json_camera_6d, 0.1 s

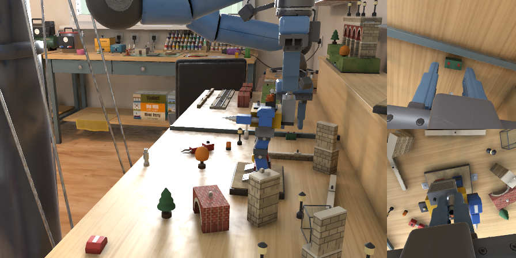R 183 -86 717, 1 96 28, -21 28 -94, 12. L 274 -14 1062, 0 96 29, 99 3 -11, 38. Base. Camera 1138, 0 -96 -29
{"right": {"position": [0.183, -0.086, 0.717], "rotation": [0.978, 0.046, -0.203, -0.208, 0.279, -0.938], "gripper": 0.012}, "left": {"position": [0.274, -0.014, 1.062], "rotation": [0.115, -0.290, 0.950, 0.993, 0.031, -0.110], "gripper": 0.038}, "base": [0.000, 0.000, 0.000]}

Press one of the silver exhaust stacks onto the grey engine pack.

{"right": {"position": [0.182, -0.079, 0.719], "rotation": [0.978, 0.053, -0.200, -0.207, 0.277, -0.938], "gripper": 0.000}, "left": {"position": [0.276, -0.013, 1.062], "rotation": [0.115, -0.290, 0.950, 0.993, 0.034, -0.110], "gripper": 0.039}, "base": [0.000, 0.000, 0.000]}
